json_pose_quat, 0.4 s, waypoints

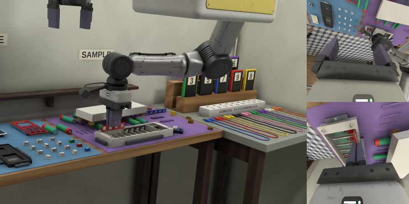R 357 -79 49, 0 0 -100, 100 -8 0, 2. L 420 51 333, 0 0 -100, 0 -100 0, 94. Base. Camera -563 778 405, 65 -73 -22, -73 -68 9
{"right": {"position": [0.357, -0.079, 0.049], "rotation": [0.000, 0.735, 0.678, -0.001], "gripper": 0.002}, "left": {"position": [0.420, 0.051, 0.333], "rotation": [0.000, 1.000, 0.000, 0.000], "gripper": 0.094}, "base": [0.000, 0.000, 0.000]}

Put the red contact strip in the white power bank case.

{"right": {"position": [0.358, -0.077, 0.043], "gripper": 0.000}}
